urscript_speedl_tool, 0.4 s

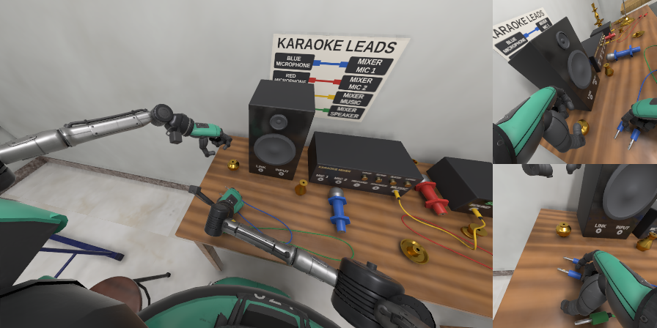R -95 576 319, -35 90 27, 62 0 79, 47, tips 15 4 124, 15 89 124, 7 43 74, -10 40 66, -21 39 59. L -102 417 433, 21 98 -2, -89 19 -41, 17, tips 17 -25 107, 17 -69 108, 6 -43 74, -10 -40 66, -21 -39 60. Base. Head 14 45. Camera 593, -1 74 67, 100 1 0

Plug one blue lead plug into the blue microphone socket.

speedl(in_tool([-0.007, -0.001, 0.013, 0.00, 0.00, 0.00]), a=5) # right
rq_move(132) # right
set_thumb([0.000, 0.000, 0.000]) # right
set_index([0.000, 0.000, 0.000]) # right
set_middle([0.000, 0.000, 0.000]) # right
set_ring([0.000, 0.000, 0.000]) # right
set_little([0.000, 0.000, 0.000]) # right
speedl(in_tool([0.000, 0.000, 0.000, 0.00, 0.00, 0.00]), a=5) # left
rq_move(211) # left
set_thumb([0.000, 0.000, 0.000]) # left
set_index([0.000, 0.000, 0.000]) # left
set_middle([0.000, 0.000, 0.000]) # left
set_ring([0.000, 0.000, 0.000]) # left
set_little([0.000, 0.000, 0.000]) # left
set_base([0.000, 0.000, 0.000])
set_head([0.00, 0.00])
